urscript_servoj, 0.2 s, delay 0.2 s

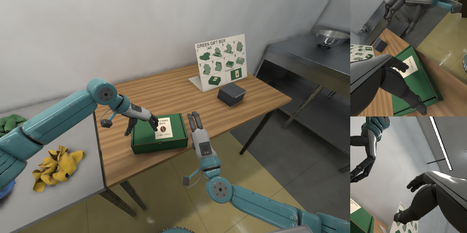R joints 10 33 -54 119 92 56 -85, 465 -124 952, 94 2 -34, 34 9 94, 73, tips 15 3 125, 21 91 126, 4 91 126. L joints 69 27 -64 88 76 -73 -26, 506 72 908, -3 13 -99, -21 97 13, 96, tips 15 12 123, 21 -105 125, 5 -104 126. Torso joints 304. Base. Head -8 47. Camera 148 -12 1360, 67 -10 -73, -15 -99 0
servoj([0.1793, 0.5815, -0.9471, 2.0725, 1.6126, 0.9770, -1.4909]) # right
rq_move(62) # right
set_thumb([0.015, 0.003, 0.125]) # right
set_index([0.021, 0.091, 0.126]) # right
set_middle([0.004, 0.091, 0.126]) # right
servoj([1.1977, 0.4773, -1.1193, 1.5420, 1.3326, -1.2788, -0.4508]) # left
rq_move(0) # left
set_thumb([0.015, 0.012, 0.123]) # left
set_index([0.021, -0.105, 0.125]) # left
set_middle([0.005, -0.104, 0.126]) # left
set_torso([0.304])
set_base([0.000, 0.000, 0.0000])
set_head([-0.1477, 0.8205])

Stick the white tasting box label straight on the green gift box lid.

servoj([0.1797, 0.5803, -0.9479, 2.0694, 1.6102, 0.9783, -1.4884]) # right
servoj([1.2405, 0.6258, -1.0291, 1.5325, 1.4680, -1.3780, -0.5944]) # left
set_index([0.021, -0.105, 0.124]) # left
set_middle([0.005, -0.106, 0.125]) # left
set_base([0.000, 0.000, 0.0001])
